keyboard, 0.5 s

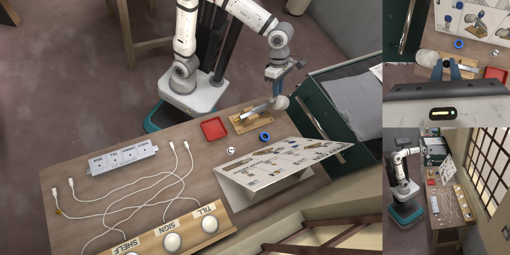R 432 682 519, 33 88 -36, -74 0 -67, 15. Base. Camera 902, 11 89 44, 99 -12 0

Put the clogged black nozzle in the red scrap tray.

> a68 f12 s25 e7 x7
